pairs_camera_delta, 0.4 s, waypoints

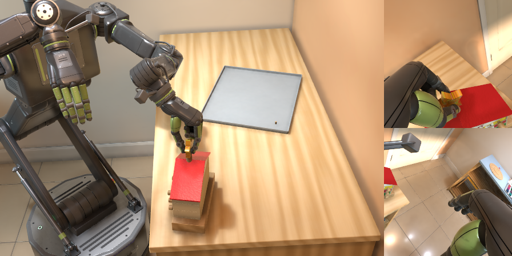R -273 -57 1146, 4 79 61, 43 54 -73, 96, tips 15 -12 123, 21 106 124, 4 106 125, -13 107 122, -28 104 102. L -10 54 1230, 4 92 38, -98 -4 21, 0, tips 16 -37 124, 16 -59 125, 7 -44 66, -10 -42 58, -22 -41 53. Base. Camera 1000, -4 -79 -61

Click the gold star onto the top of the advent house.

R: position x=+0 y=+0 z=+0 | L: position x=+1 y=-1 z=-1 rotation rx=+0.1 ry=-0.1 rz=-0.1 grip=+1 thumb thumb_x=+0 thumb_y=+1 thumb_z=+0 index index_x=+0 index_y=+0 index_z=+0 middle middle_x=+0 middle_y=-1 middle_z=-1 ring ring_x=+0 ring_y=+0 ring_z=-2 little little_x=+0 little_y=+0 little_z=-1 | base forward=+0 left=+0 turn_left=+0.0
